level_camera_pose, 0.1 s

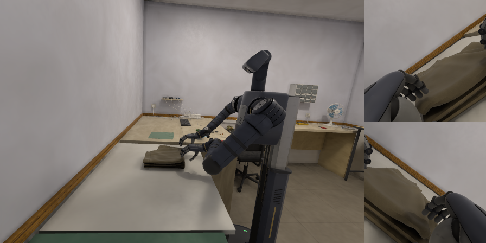R 46 460 1269, -45 87 -18, -86 -48 -18, 52, tips 15 13 124, 21 80 125, 4 80 125, -13 81 122, -27 83 109. L 58 459 1073, -47 87 14, 87 49 -7, 52, tips 15 -13 124, 21 -80 125, 4 -80 125, -13 -80 122, -28 -83 110. Base. Camera 532, 1 20 98, 100 -6 0
R511615567455587482414452482052t500500500i500500500m500500500r500500500l500500500 L515615518453587514587549493052t500500500i500500500m500500500r500500500l500500500 B500500500

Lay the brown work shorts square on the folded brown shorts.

R512615568462591485410460483052 L515615518461591511592540495052
